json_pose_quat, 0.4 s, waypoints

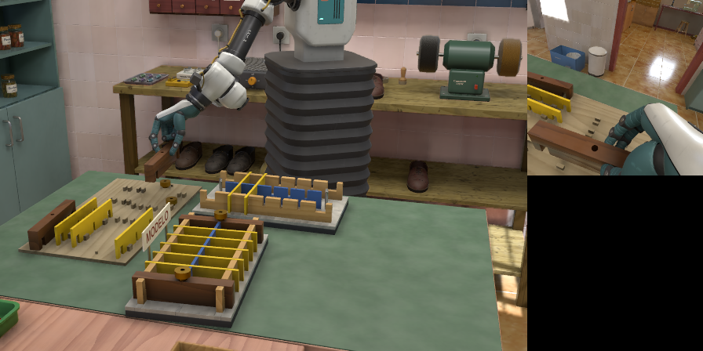R 435 -574 137, 38 -21 -90, -48 -88 0, 18, tips 15 31 124, 24 64 125, 6 64 125, -10 38 58, -22 41 51. Base. Camera 2040 -749 640, -91 24 -34, 26 97 0
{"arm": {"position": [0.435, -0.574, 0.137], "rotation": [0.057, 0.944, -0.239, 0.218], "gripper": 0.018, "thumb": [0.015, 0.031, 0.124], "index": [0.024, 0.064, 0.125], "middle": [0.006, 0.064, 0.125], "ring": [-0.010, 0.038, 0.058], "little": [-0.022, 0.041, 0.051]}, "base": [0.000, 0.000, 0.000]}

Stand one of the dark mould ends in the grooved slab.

{"arm": {"position": [0.484, -0.435, 0.131], "rotation": [0.064, 0.937, -0.268, 0.214], "gripper": 0.003, "thumb": [0.017, 0.056, 0.115], "index": [0.022, 0.051, 0.121], "middle": [0.006, 0.051, 0.120], "ring": [-0.010, 0.038, 0.059], "little": [-0.021, 0.041, 0.052]}}
